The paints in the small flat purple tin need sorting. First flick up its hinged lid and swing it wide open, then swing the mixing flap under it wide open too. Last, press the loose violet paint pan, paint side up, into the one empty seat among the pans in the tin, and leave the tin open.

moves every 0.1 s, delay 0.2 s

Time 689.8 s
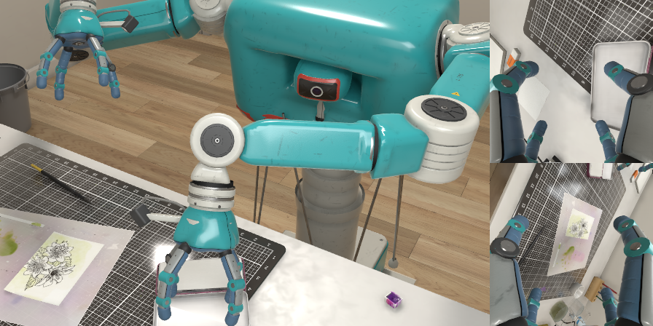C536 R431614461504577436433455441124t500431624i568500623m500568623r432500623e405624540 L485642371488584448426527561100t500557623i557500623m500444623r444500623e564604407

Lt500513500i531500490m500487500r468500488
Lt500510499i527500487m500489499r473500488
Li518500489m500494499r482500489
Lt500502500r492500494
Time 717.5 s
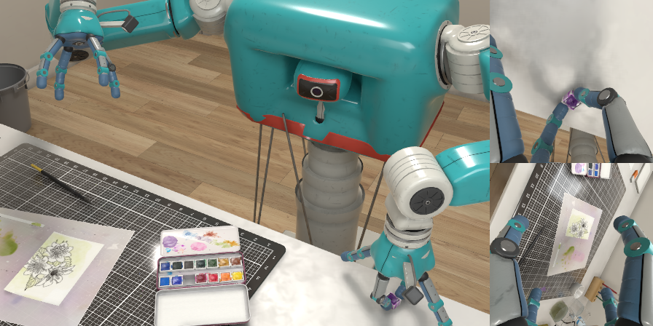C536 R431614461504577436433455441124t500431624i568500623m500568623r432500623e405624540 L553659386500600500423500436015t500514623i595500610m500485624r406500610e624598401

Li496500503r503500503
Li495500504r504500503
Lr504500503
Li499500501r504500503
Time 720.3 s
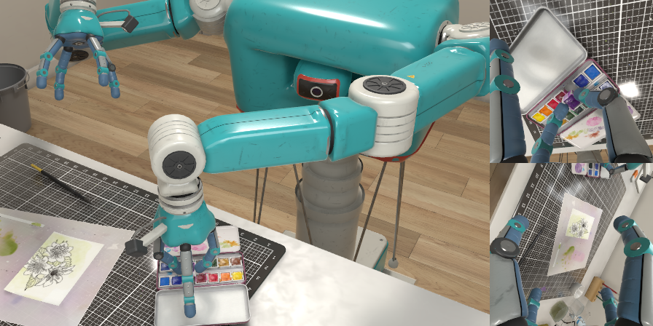C536 R431614461504577436433455441124t500431624i568500623m500568623r432500623e405624540 L478653396500600500401500490013t500513623i587500616m500486623r421500620e548602419

L501498500
hold
hold
L501501499t500495498m500507497r499500500
L502503498500499500500m500506497r498500500
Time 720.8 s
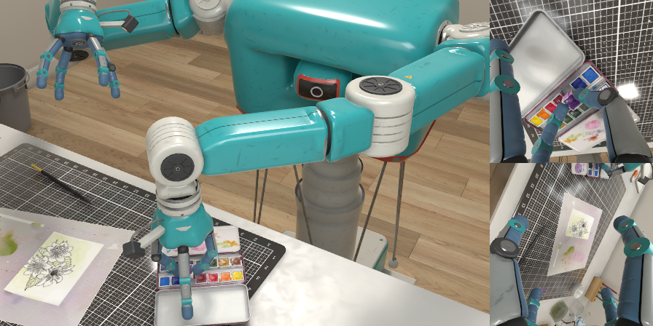C536 R431614461504577436433455441124t500431624i568500623m500568623r432500623e405624540 L478653396500600500401500490013t500513623i587500616m500486623r421500620e547602419

L502502498t500496498i501500499r497500499
L501500500i502500499m500505498r497500499
Lr497500498
Li503500498
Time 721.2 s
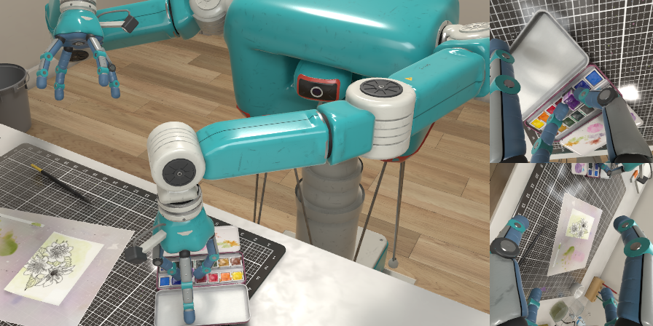C536 R431614461504577436433455441124t500431624i568500623m500568623r432500623e405624540 L478654395500600500401500489014t500513623i587500616m500486623r419500619e547603419

Lr498500499
Lr498500499
Li501500499
L501499500500499500500r499500499
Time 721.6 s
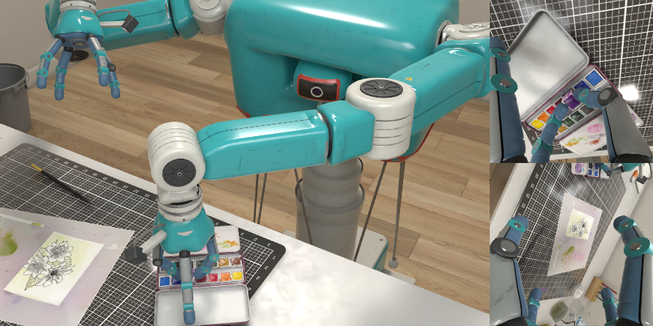C536 R431614461504577436433455441124t500431624i568500623m500568623r432500623e405624540 L478655395500600500401500489014t500513623i589500614m500486624r415500617e547603419

L501499500500498500500
hold
hold
L500500501
L500502501
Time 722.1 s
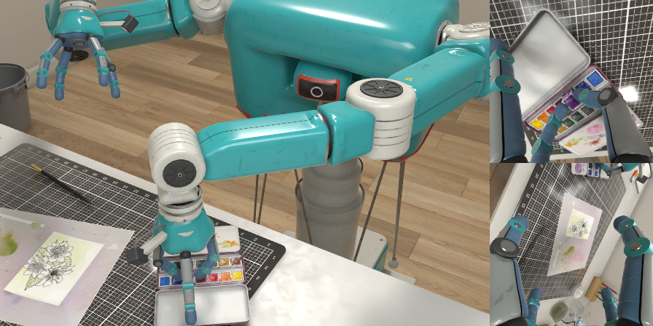C536 R431614461504577436433455441124t500431624i568500623m500568623r432500623e405624540 L478655395500600500401500487014t500513623i587500616m500486624r414500616e547603419

L501503501
L501502501
L500498501
L500498500
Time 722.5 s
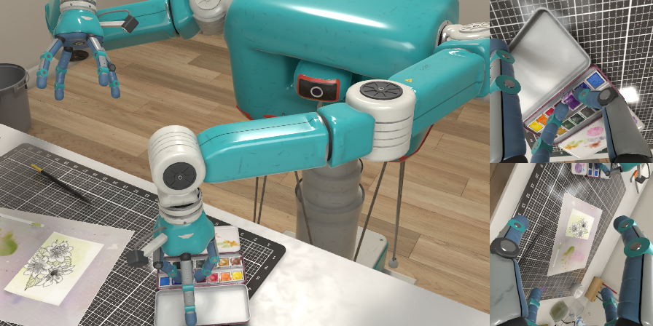C536 R431614461504577436433455441124t500431624i568500623m500568623r432500623e405624540 L478656395500600500401500487014t500513623i587500616m500486623r414500616e547604419

hold
hold
hold
hold
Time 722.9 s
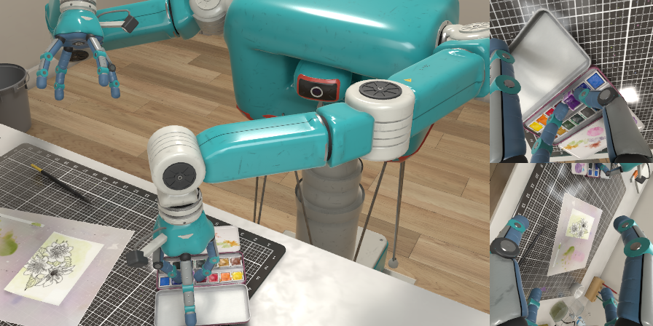C536 R431614461504577436433455441124t500431624i568500623m500568623r432500623e405624540 L478656395500600500401500487014t500513623i587500616m500486624r414500616e547604419

hold
Lt500497499m500504498
Lt500499500i501500499m500501500
Lt500501500i501500500m500499500
Lt500502500m500498500
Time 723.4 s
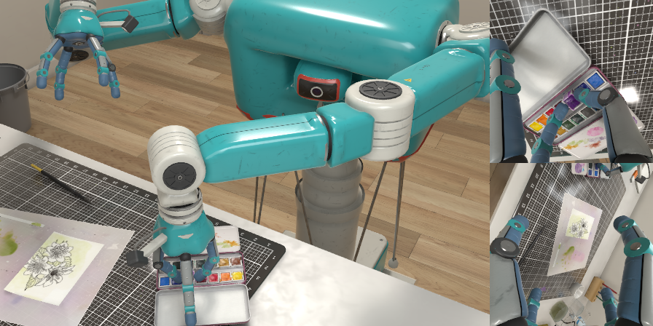C536 R431614461504577436433455441124t500431624i568500623m500568623r432500623e405624540 L478656395500600500401500487014t500514623i587500616m500486624r414500616e547604419

Lt500503500i501500499m500496500
Lt500503500m500496500
Li499500501
Li498500502
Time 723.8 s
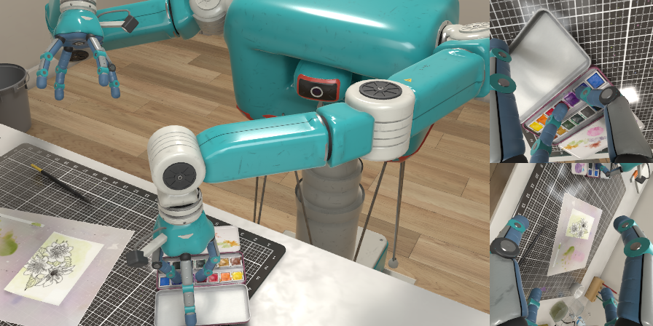C536 R431614461504577436433455441124t500431624i568500623m500568623r432500623e405624540 L478656395500600500401500487020t500516623i587500616m500483624r414500616e547604419

L501498501i499500501
L501496501i501500500
L501495501i504500497r497500498
L501494501i505500496r493500495
